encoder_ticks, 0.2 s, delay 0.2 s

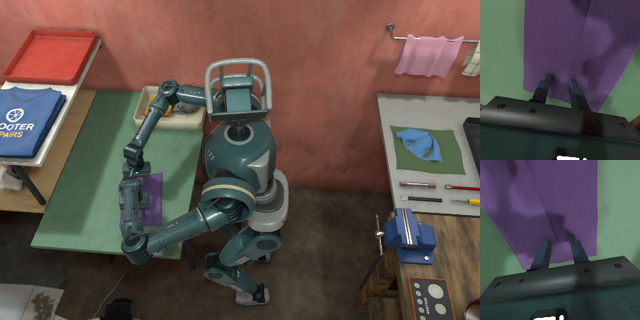R joints 84 21 -103 91 79 -73 -28, 472 -54 817, 8 1 -100, 98 18 8, 36. L joints 80 31 -98 102 74 -78 -6, 445 101 818, 9 2 -100, -98 -18 -9, 36. Torso joints 364. Base. Camera -60 918 2274, 6 -61 -79, -100 -8 -1
3004,2292,877,3088,2950,1217,1729,36,2959,2401,928,3208,2885,1160,1980,36,364,0,0,2048

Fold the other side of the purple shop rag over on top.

3016,2257,904,2987,3019,1179,1645,36,2985,2384,943,3125,2963,1144,1899,36,363,0,0,2048
